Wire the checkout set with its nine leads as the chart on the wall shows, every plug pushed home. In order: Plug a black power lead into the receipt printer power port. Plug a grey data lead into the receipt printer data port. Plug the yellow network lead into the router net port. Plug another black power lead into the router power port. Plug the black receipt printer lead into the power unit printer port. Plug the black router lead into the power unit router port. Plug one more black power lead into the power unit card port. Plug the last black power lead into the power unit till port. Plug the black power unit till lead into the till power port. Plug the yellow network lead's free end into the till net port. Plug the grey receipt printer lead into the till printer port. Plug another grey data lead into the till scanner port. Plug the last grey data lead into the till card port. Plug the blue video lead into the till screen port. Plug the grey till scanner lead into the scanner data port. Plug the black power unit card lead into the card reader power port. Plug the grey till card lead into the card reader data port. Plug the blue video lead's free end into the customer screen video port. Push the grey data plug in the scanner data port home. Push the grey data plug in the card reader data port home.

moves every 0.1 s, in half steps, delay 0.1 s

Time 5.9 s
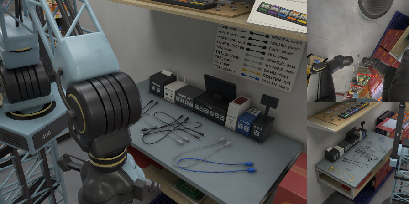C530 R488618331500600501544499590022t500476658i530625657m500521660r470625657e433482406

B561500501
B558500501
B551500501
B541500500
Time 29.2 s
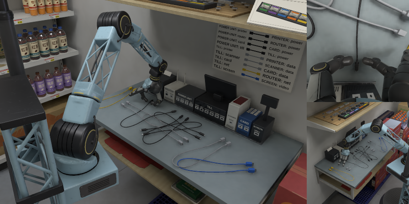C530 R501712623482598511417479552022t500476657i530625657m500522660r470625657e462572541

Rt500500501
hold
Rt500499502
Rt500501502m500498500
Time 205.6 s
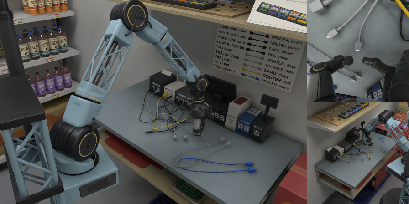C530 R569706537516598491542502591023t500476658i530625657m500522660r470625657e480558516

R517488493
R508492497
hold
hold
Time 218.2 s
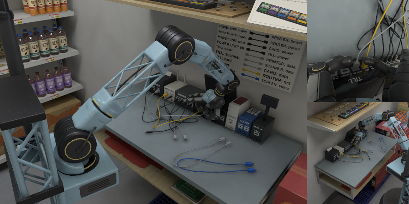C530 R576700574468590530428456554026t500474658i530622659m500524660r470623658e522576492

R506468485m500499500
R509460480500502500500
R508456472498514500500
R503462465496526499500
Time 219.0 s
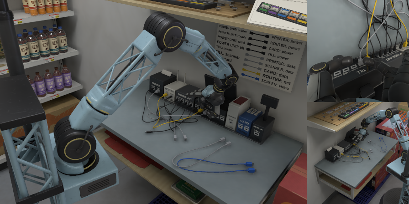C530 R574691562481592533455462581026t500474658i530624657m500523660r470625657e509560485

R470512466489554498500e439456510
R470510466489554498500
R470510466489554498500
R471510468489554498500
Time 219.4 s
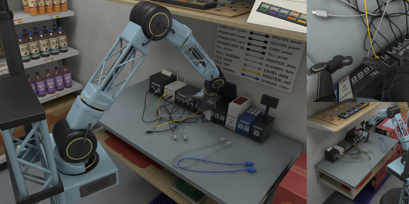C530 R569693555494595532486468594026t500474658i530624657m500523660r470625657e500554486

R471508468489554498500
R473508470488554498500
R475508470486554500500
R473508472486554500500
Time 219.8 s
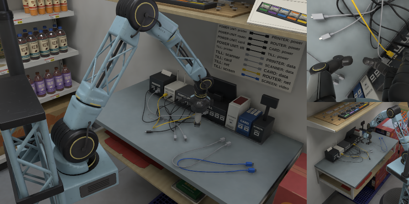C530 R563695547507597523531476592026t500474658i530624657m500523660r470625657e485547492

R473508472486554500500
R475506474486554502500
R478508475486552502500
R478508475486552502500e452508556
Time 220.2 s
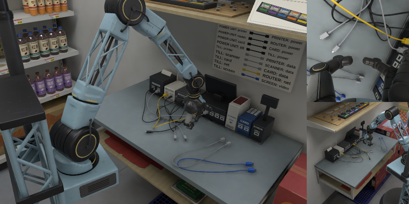C530 R558697542512599511562484577026t500474658i530624657m500523660r470625657e477546499

R478506475486554504500e455512558
R478504477486554504500
R480502477486554504500
R480500477486554504500
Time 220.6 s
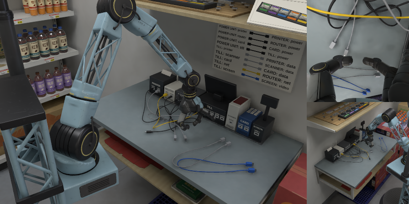C530 R553698536511599498588491547026t500474658i530624657m500523660r470625657e468548509

R480500479487554506500
R480500479487552506500
R482508479489548506500
R487514484491540506500
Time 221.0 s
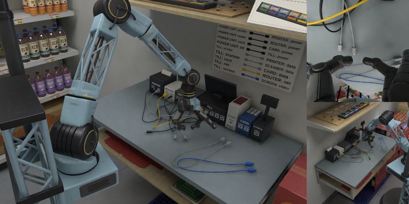C530 R549698531504599486600497509026t500474658i530624657m500523660r470625657e463552518

R492522489493528505500
R495524495496514503500
R497516496498506502500
hold
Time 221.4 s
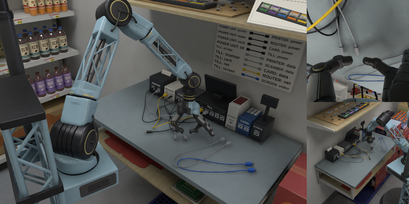C530 R547702529498598482600500491026t500474658i530624657m500523660r470625657e464557524

hold
hold
R497506509
R495514519
R493522530
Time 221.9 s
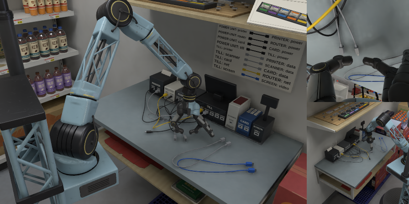C530 R547703530498598482600501490026t500474658i530624657m500523660r470625657e465558526

R493528533500502498500e497524529
R494532527502504498500e499524529
R495536519502506500500
R499528506502506500500
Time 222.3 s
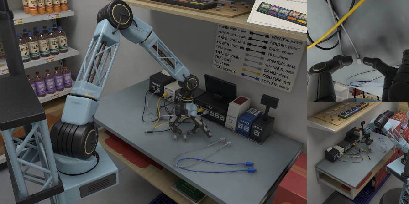C530 R545710536498598482599500488026t500474658i530624657m500523660r470625657e465563532

R502520500502506500500
R500508498
R500504498
hold
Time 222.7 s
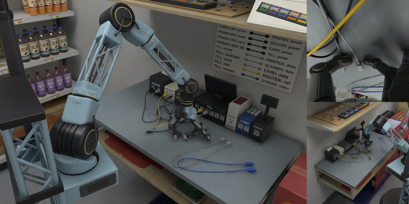C530 R546713536497598483599500485025t500474658i530624657m500523660r470625657e466564532

hold
Rt500503500m500497500
Rt500504500m500495500
hold
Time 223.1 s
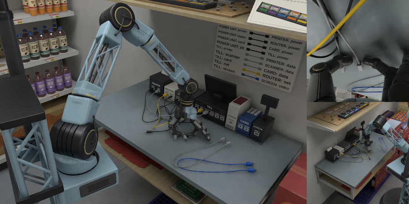C530 R546713536497598483599500485023t500475657i530625657m500522660r470625657e466564532

Rt500504500m500496500
Rm500496501
Rt500503501m500496501
Rt500503500m500495500
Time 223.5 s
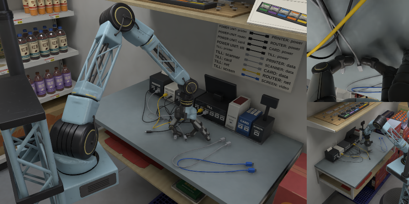C530 R545713536498598483599500485014t500479657i530625657m500516660r470625657e466564532

Rt500504500m500495500
Rt500504500m500495500
Rt500504500m500495500
Rt500504500m500495500
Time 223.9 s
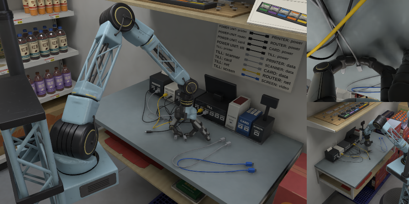C530 R545713536498598483599500485005t500483657i530625657m500511660r470625657e466564532

Rt500504500m500501500
Rt500504500m500501500
Rt500501499m500497498
Rt500504497i500495505m500489495r500495505
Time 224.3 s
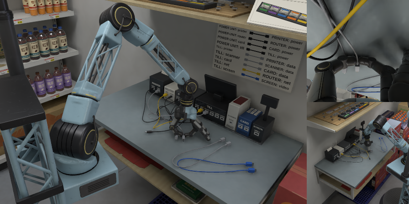C530 R545713536498598483599500485002t500486658i530625657m500511660r470625657e466564532

Rt500508495i500493506m500483490r500493506
R500500500t500510494m500482489r500493506
R498496498i500493506r500492506
R498488498i500492506r500492506
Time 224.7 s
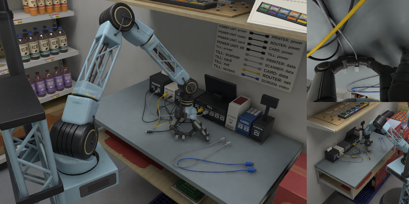C530 R546713536498599483599499485000t500486657i530622659m500507659r470617663e466564532

R498480500i500492506r500492506
R500472500t500507497i500492506m500488494r500492505
R502468500t500504499i500492505m500493497r500492505
R502468500i500492505r500492505
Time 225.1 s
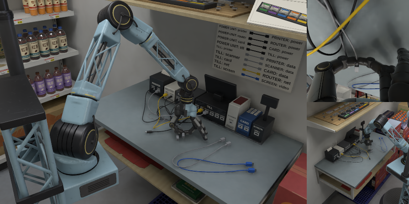C530 R545708536498598483599500485000t500486657i530613666m500507659r470608670e464562530

R500474500i500492505m500492496r500492504
R500482500i500492505
Ri500492505r500496502
R500498498i500492504r500495502
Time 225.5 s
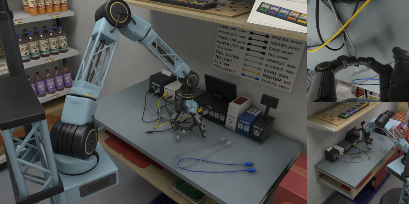C530 R545703536497599483599500485000t500485658i530602673m500508660r470599674e463559528

hold
hold
R506502501500492500500i500497501
R514506500500482500500
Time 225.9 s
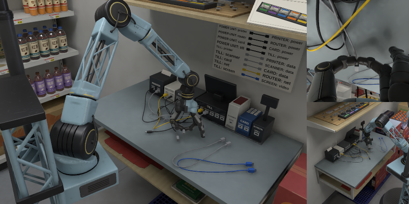C530 R546704536498598483599500487000t500485658i530596676m500508660r470595676e463559528

R520508499500472500500t500506497m500490495
R522510498500464500500t500507496m500489493
R522512498500462500500t500508495m500487492
R520514499500462500500t500509495m500486491
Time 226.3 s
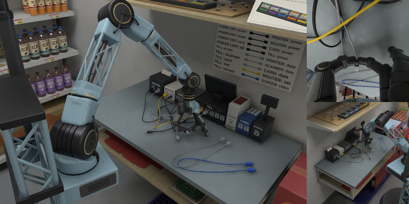C530 R550705536501598483600500508000t500485658i530594676m500507660r470595676e466559527

R518514497500462500500t500510494m500484490
R516512497500462498500t500511494m500483489
R510514500500462498500e509498492
R508514499500466500500m500483489e509500494
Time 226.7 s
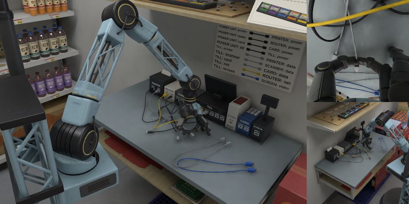C530 R554708536506598483593500536000t500486657i530595676m500507659r470595676e470559525

R504518499500478502500t500510495m500484491
R502524500500488502500t500511494m500483489
R501522504
hold
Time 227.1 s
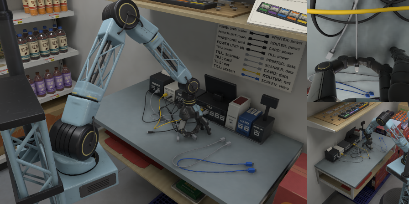C530 R555710535511599488587496548000t500486657i530598674m500507660r470595676e471558523

hold
hold
Ri500497502
Rt500506496i500505498m500490493r500508496
Rt500497499i500511494m500504498r500520489
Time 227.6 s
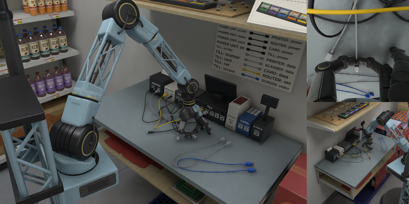C530 R555711535512599489587495548000t500486657i530598674m500507660r470596676e471558522

R499514504t500491500i500516491m500513500r500522487
Rt500490501i500522485m500514501r500519487
Rt500491501i500519486m500512501r500513489
Rt500496501i500513489m500505501r500508493
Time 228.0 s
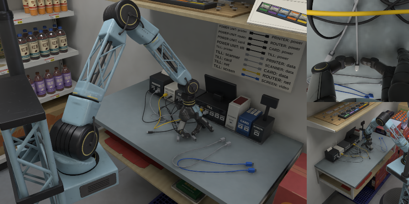C530 R555712536510599487587498550017t500479657i530617663m500519660r470618662e472559523

Ri500506495
R500496498i500501499
R500488498498504502500i500499501
R501476496498508502500
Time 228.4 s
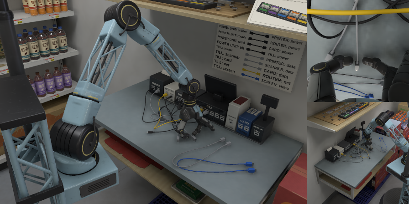C530 R555711536508599485587500549023t500476658i530626656m500522660r470624657e472560524

R504470489496512503500
R507470483495514505500
R511476478495514505500
R514484473497510505500
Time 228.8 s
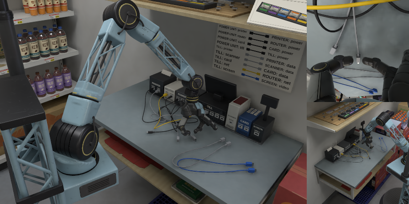C530 R556706533505598482591503541023t500476658i530625656m500522660r470624657e471559523

R512490474498506502500
R511494480
R505498491
hold
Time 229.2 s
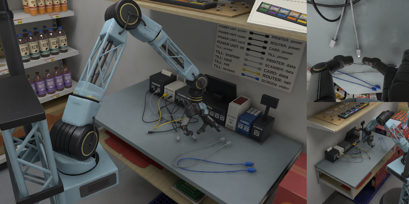C530 R558704528503598481593505538023t500476658i530625656m500522660r470624657e473558522

hold
hold
R495504509
R491510518
R486518527502502500500
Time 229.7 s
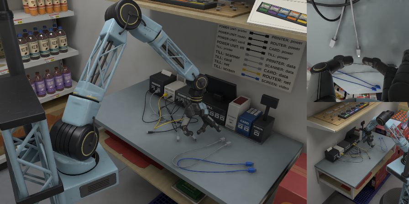C530 R558704529503598481593505538023t500476658i530625656m500522660r470624657e473558522

R485524531502502498500
R488530524503504495500
R490532516503504495500
R496528503503504495500
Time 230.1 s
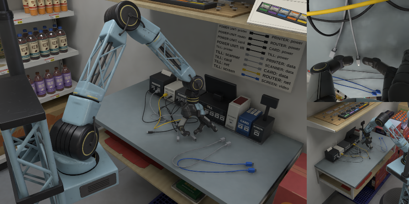C530 R555709535504598482593503536023t500476658i530625656m500522660r470624657e472561525

R502518498504502497500
R502508498
Ri500499501
hold
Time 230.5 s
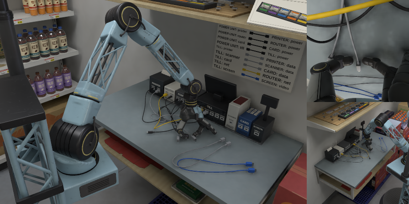C530 R555713535506599484594500534022t500476658i530625656m500521660r470624657e473562526

hold
Rt500503500m500497500
Rt500505500m500495500
hold
R502502498m500495500
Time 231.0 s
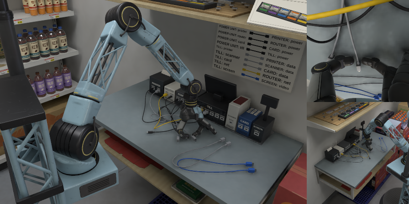C530 R555713535506599484594500534015t500480657i530625656m500518660r470624657e473562526

Rt500503500m500495500
hold
Rt500503500m500496500
R502502500500502500500t500503501m500496501
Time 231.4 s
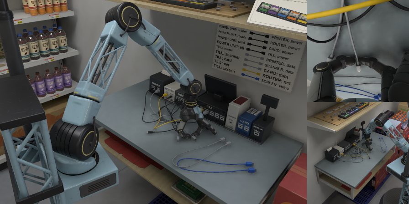C530 R555713535506599484594500535008t500482657i530625656m500513660r470624657e473562526

Rt500503501m500496501
Rt500504500m500495500
R500502498t500499500m500499500
Rt500504498i500496503m500492496r500497503
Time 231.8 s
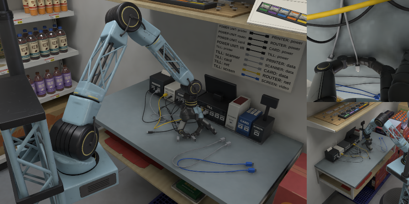C530 R555713535506599484594500534002t500485658i530625657m500510660r470624657e473562526

Rt500508496i500493506m500486492r500494505
Rt500511494i500493506m500482489r500493506
R500500498i500493506r500492506
R500496498i500493506r500492506
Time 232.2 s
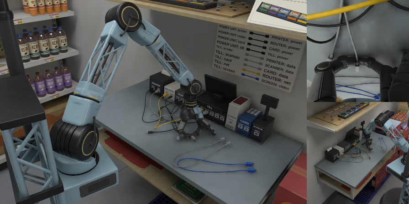C530 R555713535506599484594499534000t500485657i530623658m500509659r470617663e473562526

R500488498i500492506r500492506
R500478500i500492506r500492505
R502472500t500508496i500492506m500487493r500492505
R500470500t500505498i500492505m500492496r500492505
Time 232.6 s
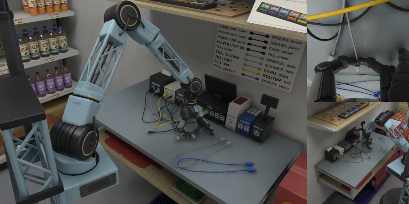C530 R555710535506599484594500534000t500485657i530615664m500509659r470609669e472560525

R500470500i500492505r500492505e483490495
R500472500i500492505r500492504e485490496
R500480500i500492505r500494503
Ri500492505r500495502
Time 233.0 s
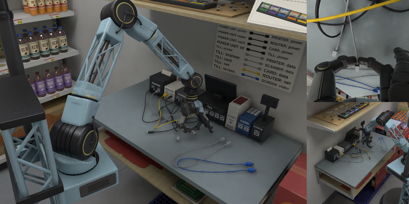C530 R555704535506599484594500534001t500485658i530606670m500509660r470599674e469558523

Ri500491504r500496502
hold
Ri500495502
R500498500
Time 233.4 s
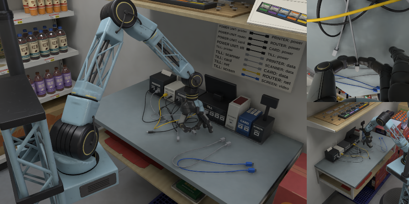C530 R555703535506599484594500534001t500485658i530596675m500509660r470595676e469557523

R502484502502496500500
R505470505508492499500
R510472513520482497500
R516480522530470495500t500506497m500490495
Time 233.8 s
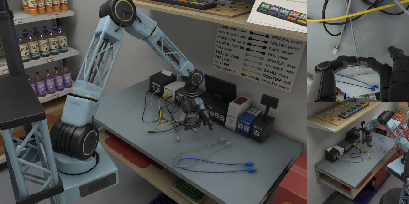C530 R556700536507599488593498538001t500485658i530595676m500509660r470594677e468555520

R520488525532466495500t500507496m500489493e527468431
R520490525534466495500t500508496m500487493e529478441
R518492525534468497500t500509495m500485491e534484446
R518490523532468497500t500510494m500484490e538488447
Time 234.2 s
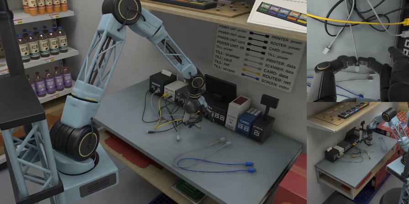C530 R560697543510598516579482559000t500485658i530595676m500509660r470594677e475548504

R518488523532468497500t500511494m500482489e539492451
R516486524532470497500e539498455
R516486522532470497500e541504465
R518488521532468499500e547512474
